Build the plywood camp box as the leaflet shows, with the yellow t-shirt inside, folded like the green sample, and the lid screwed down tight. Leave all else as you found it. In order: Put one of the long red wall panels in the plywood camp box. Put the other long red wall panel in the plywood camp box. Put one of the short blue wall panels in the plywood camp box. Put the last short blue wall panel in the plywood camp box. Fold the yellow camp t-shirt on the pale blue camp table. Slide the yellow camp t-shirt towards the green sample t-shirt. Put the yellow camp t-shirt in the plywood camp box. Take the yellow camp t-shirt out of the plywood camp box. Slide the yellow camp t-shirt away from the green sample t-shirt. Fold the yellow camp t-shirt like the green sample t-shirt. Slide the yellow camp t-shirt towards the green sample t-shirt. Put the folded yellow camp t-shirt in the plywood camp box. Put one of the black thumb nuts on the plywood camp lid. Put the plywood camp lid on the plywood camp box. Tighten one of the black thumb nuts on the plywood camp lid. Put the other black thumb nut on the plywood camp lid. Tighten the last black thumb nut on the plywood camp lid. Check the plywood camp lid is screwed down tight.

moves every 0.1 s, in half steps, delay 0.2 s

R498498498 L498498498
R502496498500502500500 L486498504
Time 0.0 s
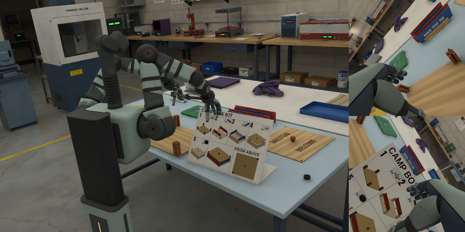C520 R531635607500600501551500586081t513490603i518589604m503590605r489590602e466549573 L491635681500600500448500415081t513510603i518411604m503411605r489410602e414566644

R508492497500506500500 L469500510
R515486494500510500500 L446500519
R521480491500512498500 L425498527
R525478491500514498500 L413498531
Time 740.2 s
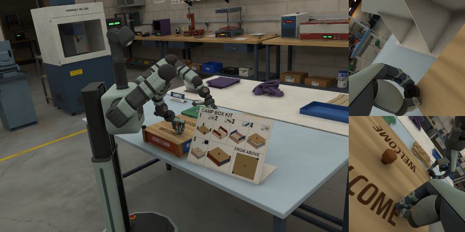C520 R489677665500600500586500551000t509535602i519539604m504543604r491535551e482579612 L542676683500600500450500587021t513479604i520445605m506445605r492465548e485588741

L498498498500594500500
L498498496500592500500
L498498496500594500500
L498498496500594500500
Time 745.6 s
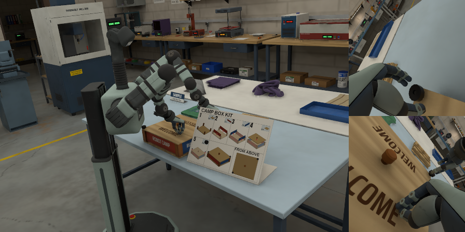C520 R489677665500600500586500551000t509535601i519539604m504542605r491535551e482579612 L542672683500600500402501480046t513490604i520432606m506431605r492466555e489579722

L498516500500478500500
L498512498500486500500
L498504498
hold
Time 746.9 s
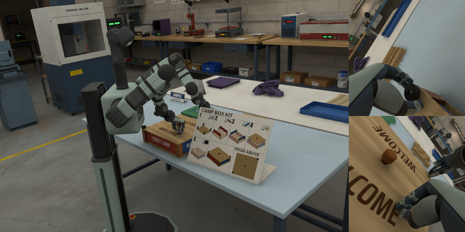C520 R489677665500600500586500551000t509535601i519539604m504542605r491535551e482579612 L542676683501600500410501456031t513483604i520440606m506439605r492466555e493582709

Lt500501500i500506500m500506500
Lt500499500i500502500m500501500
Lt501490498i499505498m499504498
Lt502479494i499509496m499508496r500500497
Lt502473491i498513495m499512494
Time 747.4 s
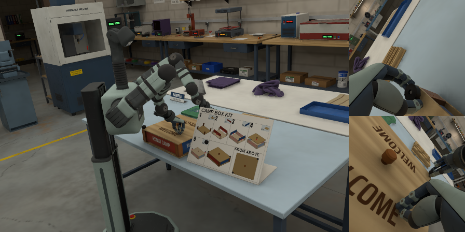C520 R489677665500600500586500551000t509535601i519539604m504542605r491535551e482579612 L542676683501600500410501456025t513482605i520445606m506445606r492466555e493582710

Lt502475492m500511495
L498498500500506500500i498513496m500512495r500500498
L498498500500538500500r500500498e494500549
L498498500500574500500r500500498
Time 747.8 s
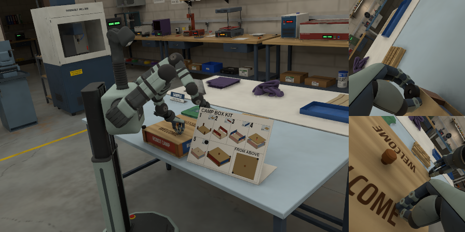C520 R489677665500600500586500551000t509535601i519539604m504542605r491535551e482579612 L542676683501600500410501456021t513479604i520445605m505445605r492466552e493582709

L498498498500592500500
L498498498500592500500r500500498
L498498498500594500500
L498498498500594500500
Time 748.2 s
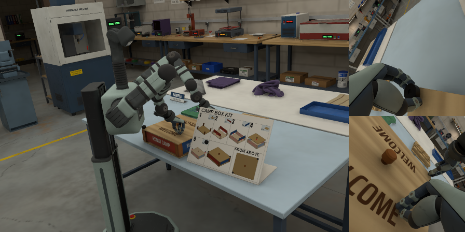C520 R489677665500600500586500551000t509535601i519539604m504542605r491535551e482579612 L542676683500600500400500508021t514479604i520445605m505445605r492466550e489581725

L498498498500594500500t500476491r500499498e486532552
L498498498500594500500
L498498498498596500500
L498498498500594500500
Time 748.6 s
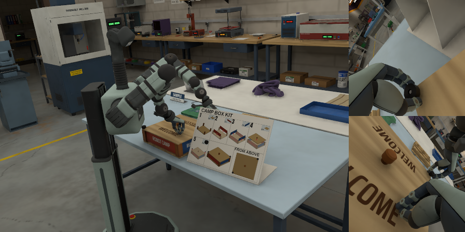C520 R489677665500600500586500551000t509535601i519539604m504542605r491535551e482579612 L542676683500600500429500570021t514479604i520445605m505445605r492465548e484586741

L498498498500594500500r499499500
L498498498500594500500
L498498498500592500500
L498498498500592500500
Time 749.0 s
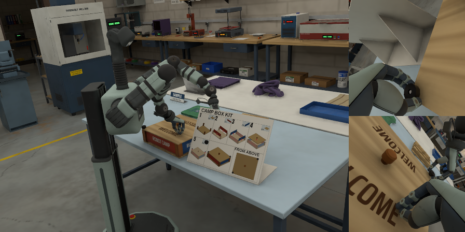C520 R489677665500600500586500551000t509535601i519539604m504542605r491535551e482579612 L542676683500600500491500600021t513479604i520445605m505445605r491464547e488590738

L496498498502594500500
L496498498502592500500
Rt500501500 L498498498500592500500
L498496498500594500500
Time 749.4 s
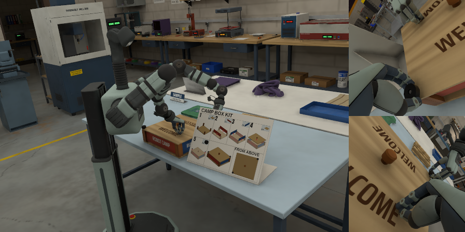C520 R489677665500600500586500551000t509535601i519539604m504542605r491535551e482579612 L542676683501600500557500582021t513479604i520445605m505445605r491464547e496594723

L496496498502594500500
L496496498502592500500
L496496498500594500500e503522427
L496496498500588500500
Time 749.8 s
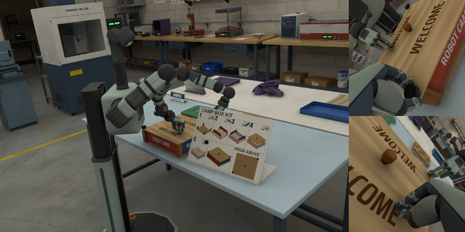C520 R489677665500600500586500551000t509535602i519539604m504542605r491535551e482579612 L542676683500600500597500526021t513479604i520445605m505445605r491464547e501601706

L496496498502552500500
L498496498502518500500
hold
hold
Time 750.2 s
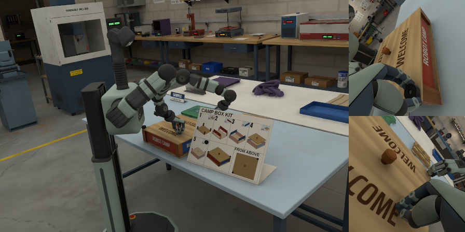C520 R489677665500600500586500551000t509535602i519539604m504542605r491535551e482579612 L542676683500600500597500476021t513479604i520445605m505445605r491464547e501603693

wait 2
Lt500488497i499507498m500506498
Lt501500500i500501500m500501500
Lt500501500i500499500m500499500
hold
Lt499500500i500499500m500499500
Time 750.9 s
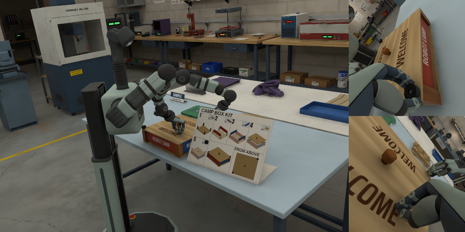C520 R489677665500600500586500551000t509535602i519539604m504542605r491535551e482579612 L542676683500600500597500476024t513480604i520444606m505444606r491464547e501604693

Lt500501500
Lt500505499i500495499m500495499
Lt500507500i499491499m500491499r500501504
Lt499509500i499489499m500489499
Lt499505500i500493500m500493500r500501504
Lt500503500r501501504
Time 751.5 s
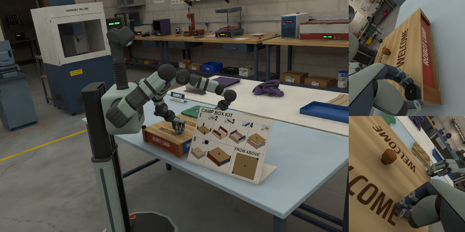C520 R489677665500600500586500551000t509535602i519539604m504542605r491535551e482579612 L542676683500600500597500476034t513485604i520439605m506438605r491464548e501603693

Lr501501504
hold
L496498500
L496494500
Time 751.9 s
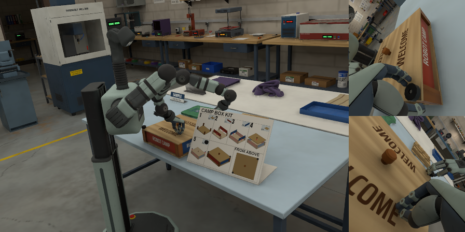C520 R489677665500600500586500551000t509535602i519539604m504542605r491535551e482579612 L542676683500600500597500476046t513490604i520431605m506432605r492466554e501603693

Rt499502499 L496486500
L498482498500492498500r500500501
L498486500500478498500
L500490502500452500500
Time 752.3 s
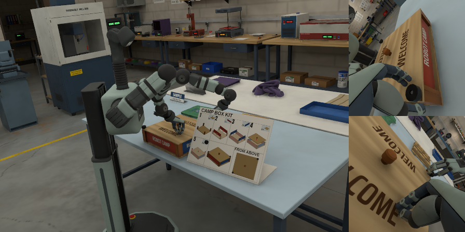C520 R489677665500600500586500551000t509535601i519539604m504542605r491535551e482579612 L542674683500600500597500476046t513490604i520431605m506432605r492466555e500602693

L498496502498422500500
L498500500498402500500
L498498500500396500500
L496498500500398500500
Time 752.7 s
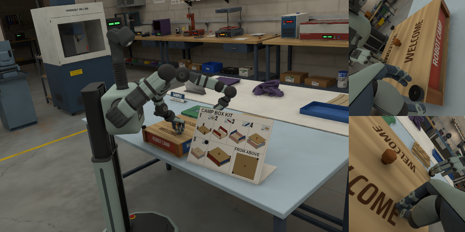C520 R489677665500600500586500551000t509535601i519539604m504542605r491535551e482579612 L542673683501600500599500511046t513490604i520431605m506432605r492466556e501600701

L496498498500398500500
L496498498500398500500
L498498498500398500500
L498498498500396498500e458484588
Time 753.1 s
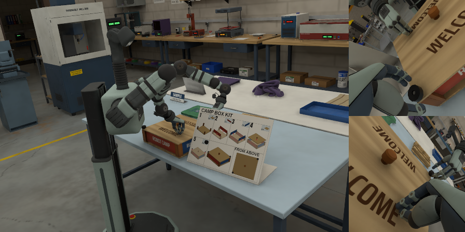C520 R489677665500600500586500551000t509535601i519539604m504542605r491535551e482579612 L542673683500600500563500578046t513490604i520431605m506432605r492466556e497594719

L500498498500396498500
L500498498500398500500
L500500496500398500500
L500500496502396500500
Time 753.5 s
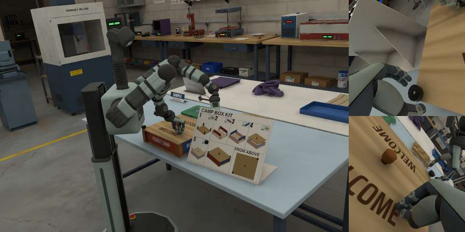C520 R489677665500600500586500551000t509535601i519539604m504542605r491535551e482579612 L542672683500600500491500600046t513490604i520431605m506432605r492466556e488589737

L498498498502396500500e492486499
L500496498500398498500
L500498500500396498500
L500498498502396498500
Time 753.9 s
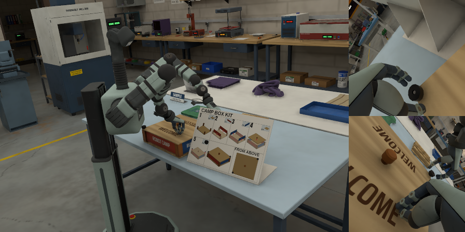C520 R489677665500600500586500551000t509535601i519539604m504542605r491535551e482579612 L542673683499600500424499565046t513490604i520431605m506432605r492466556e483586742

Rm500501500 L500498498502400498500
L500500496500412498500
L500504498500436500500
Rt500501500m500500501 L500510500500458500500
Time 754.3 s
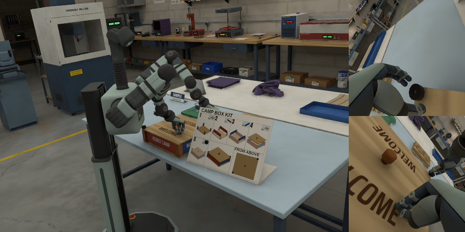C520 R489677665500600500586500551000t509535601i519539604m504543605r491535551e482579612 L542673683500600500400500495046t513490604i520431605m506432605r492466556e488580724

L500514500500472500500
L498514498500482500500
hold
Rm500501501
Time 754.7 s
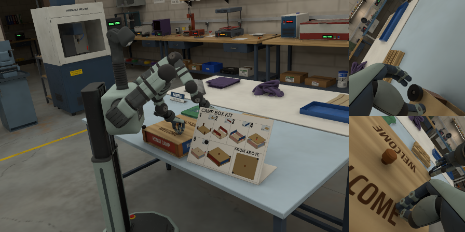C520 R489677665500600500586500551000t509535601i519538604m504543604r491535551e482579612 L542675683500600500408500460046t513490604i520431605m506432605r492466556e492581712

hold
hold
L498502500t500496500i500503500m500503500
L500502500t500494500i500505500m500505500
Li500505500
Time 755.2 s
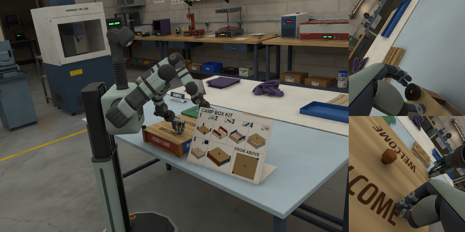C520 R489677665500600500586500551000t509535602i519539604m504543604r491535551e482579612 L542676683500600500410500457046t513490604i520431605m506432605r492466556e492582710

Lt500496500i500505500m500505500
Lt500496500i500504500m500505500
Li500504500m500505500
Lt500497500i500504500m500505500
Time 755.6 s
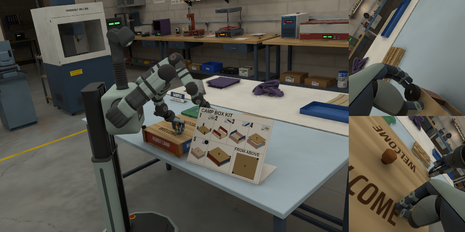C520 R489677665500600500586500551000t509535602i519539604m504543604r491535551e482579612 L542676683500600500410500457036t513485604i520437605m505437605r492466556e493582710

Lt500497500i500504500m500505500
Lt500496500i500504500m500505500
Lt500501500i500504500m500505500
Li500504500m499500500
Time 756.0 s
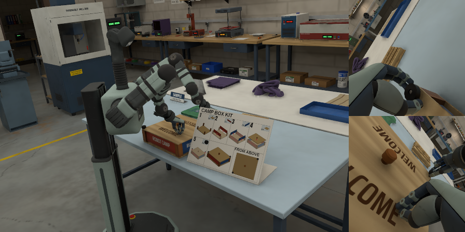C520 R489677665500600500586500551000t509535602i519539604m504543604r491535551e482579612 L542676683500600500410500457027t513482604i520442605m505443605r492466556e493582710

Lt500495499i500501500m500502499
Lt501484497i499504499m500506498r500500498
Lt501480495i499507497m500509496
L498500498500506500500t501482496i499508498r500500497
Rt500502499 L500500498500538500500t501482495i499510497m499510496e495502545
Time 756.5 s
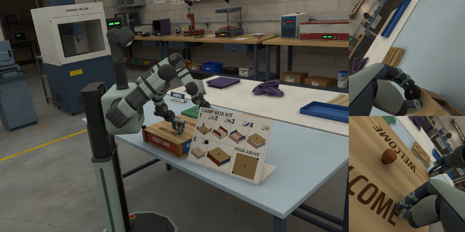C520 R489677665500600500586500551000t509535602i519539604m504543604r491535551e482579612 L542676683500600500410500457024t513481604i520444605m505445605r492466555e493582710

L500500498500574500500r500500498
L498500498500590500500t502479494i498510497m500510496r500500498
L498500498500592500500t503478493i498511497m500510496r500500498
Rm500500501 L498500496500594500500t502477493m500511496r500500498
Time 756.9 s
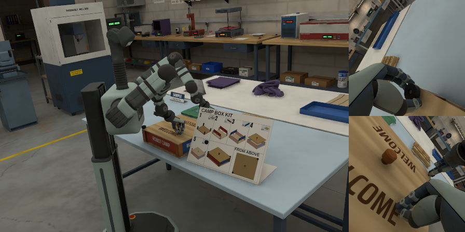C520 R488677665500600500586500551000t509535601i519539604m504543605r491535551e482579612 L542676683500600500401500483022t512480604i520445605m505446605r492466552e491582720

L498500496500596500500t502475492i498513496r500500498
L498500496500596500500m500512495r500500498e488532550
L497500494500596500500r500500498
L497500494500594500500r500499498
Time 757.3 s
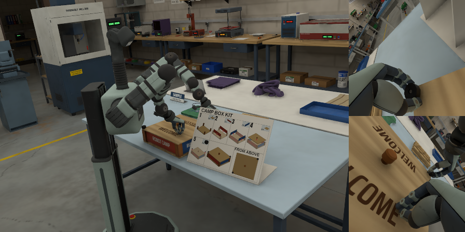C520 R489677665500600500586500551000t509535601i519539604m504542604r491535551e482579612 L543676683500600500413500550021t513479604i520445605m505446605r492466550e485585738

L495500495500594500500
L496500497500594500500
L496500497500592500500
Rm500501501 L496500497500594500500r499499499
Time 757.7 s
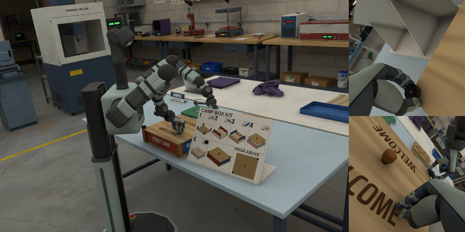C520 R489677665500600500586500551000t509535601i519539604m504542604r491535551e482579612 L543676682500600500466500594021t513480604i519445605m506447605r492465548e487589739

L494498497500594500500
L494498499500594500500
L494498499500594500500
L494498499500592500500
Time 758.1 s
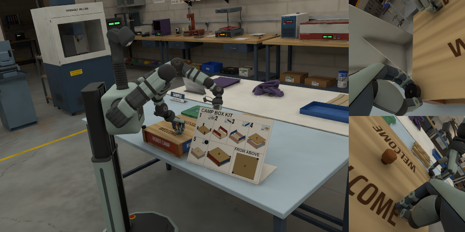C520 R489677665500600500586500551000t509535601i519539604m504542605r491535551e482579612 L542676682501600500535500594021t514480604i519445605m506447605r491464547e494593727

L496498498502592500500
L496498500502594500500
L496498500502592500500
L496498500500592502500t500476491e502522429
